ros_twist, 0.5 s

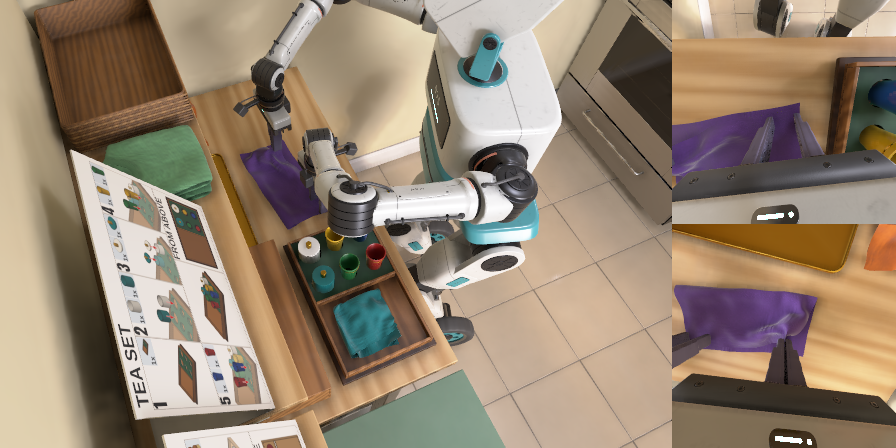R 509 -140 59, 0 1 -100, 41 -91 -1, 2. L 402 23 14, 0 -1 -100, -47 88 -1, 37. Base. Camera 437 776 1230, -5 -49 -87, -100 7 3

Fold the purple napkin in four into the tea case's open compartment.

right_twist: {linear: {x: 0.001, y: 0.043, z: -0.007}, angular: {x: 0.25, y: 0.10, z: -0.14}}
right_gripper: {position: 0.000}
left_twist: {linear: {x: 0.000, y: 0.000, z: 0.000}, angular: {x: 0.00, y: 0.00, z: 0.00}}
left_gripper: {position: 0.037}
cmd_vel: {linear: {x: 0.000, y: 0.000}, angular: {z: 0.000}}
